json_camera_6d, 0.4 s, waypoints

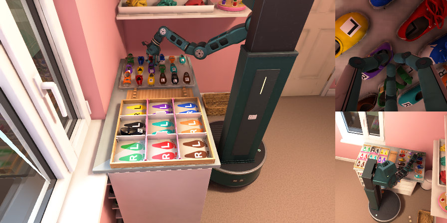R -101 -338 1497, -6 65 76, 93 -24 28, 13, tips 0 -15 153, 13 7 152, -13 7 152. Base. Camera 758, -1 -76 -65
{"arm": {"position": [-0.101, -0.338, 1.497], "rotation": [-0.360, -0.720, 0.593, 0.931, -0.238, 0.277], "gripper": 0.013, "thumb": [0.000, -0.015, 0.153], "index": [0.013, 0.007, 0.152], "middle": [-0.013, 0.007, 0.152]}, "base": [0.000, 0.000, 0.000]}

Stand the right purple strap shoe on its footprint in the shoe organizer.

{"arm": {"position": [-0.101, -0.335, 1.499], "rotation": [-0.360, -0.721, 0.592, 0.931, -0.237, 0.278], "gripper": 0.001, "thumb": [0.000, -0.009, 0.153], "index": [0.009, 0.005, 0.152], "middle": [-0.009, 0.005, 0.152]}, "base": [0.000, 0.000, 0.000]}
